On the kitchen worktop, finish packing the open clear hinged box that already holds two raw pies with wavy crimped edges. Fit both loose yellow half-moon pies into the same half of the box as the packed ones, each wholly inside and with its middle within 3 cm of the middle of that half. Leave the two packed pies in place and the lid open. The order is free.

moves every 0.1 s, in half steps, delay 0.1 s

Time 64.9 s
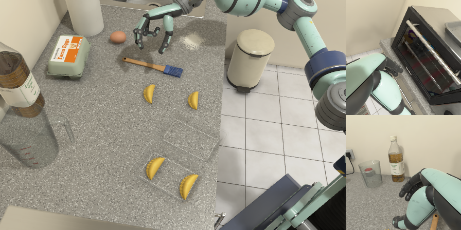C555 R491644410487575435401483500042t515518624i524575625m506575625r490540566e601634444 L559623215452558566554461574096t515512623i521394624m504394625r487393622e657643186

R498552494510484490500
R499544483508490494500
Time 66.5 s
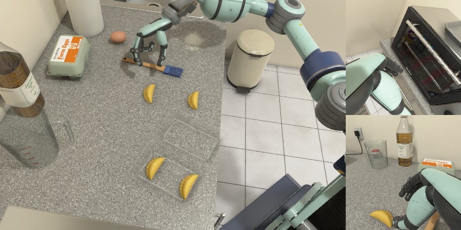C555 R490656406500580439401490487042t515518624i524575625m506575625r490540566e596635443 L559623215452558566554461574096t515512623i521394624m504394625r487393622e657643186

R502534443500490500500
R505538451
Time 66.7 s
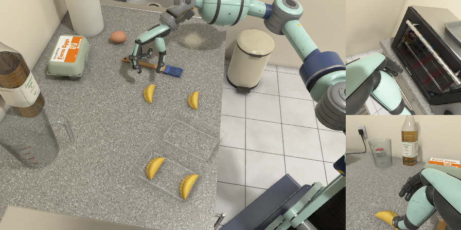C555 R490660399502580440402490483042t515518624i524575625m506575625r490540566e594636443 L559623215452558566554461574096t515512623i521394624m504394625r487393622e657643186

R505540461498496501500
R507538470
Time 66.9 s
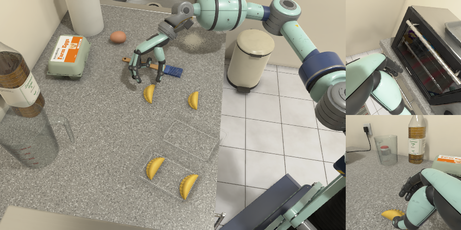C555 R490664394504580440402490481042t515518624i524575625m506575625r490540566e594637443 L559623215452558566554461574096t515512623i521394624m504394625r487393622e657643186

R506534478
R506528485
